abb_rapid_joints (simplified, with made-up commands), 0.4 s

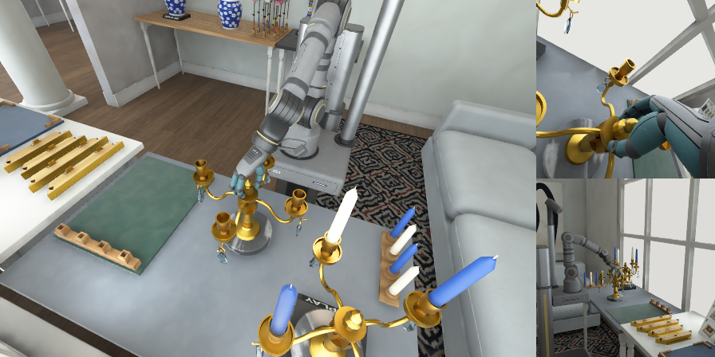R joints 17 -13 14 134 -30 31 55, 411 -51 192, -2 1 -100, 83 -56 -2, 34, tips 13 16 105, 20 63 105, 5 63 106. Torso joints 494. Base. Camera 812 114 656, -69 -20 -70, -34 94 7
MoveAbsJ [16.6,-12.5,14.4,133.6,-30.3,31.4,54.7], v10, fine, tool0;
g_MoveTo 33.7;
Set_thumb [13.2,16.3,104.6];
Set_index [19.9,62.6,105.4];
Set_middle [5.3,62.6,105.7];
Set_torso [493.7];
Set_base [0.0,0.0,0.0];

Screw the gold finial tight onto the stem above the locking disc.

MoveAbsJ [-20.2,-13.7,-35.7,132.6,19.4,26.9,-43.0], v600, fine, tool0;
g_MoveTo 33.8;
Set_thumb [12.9,16.0,104.6];
Set_index [19.7,63.1,105.3];
Set_middle [5.3,62.5,105.7];
Set_base [0.0,-0.1,0.0];
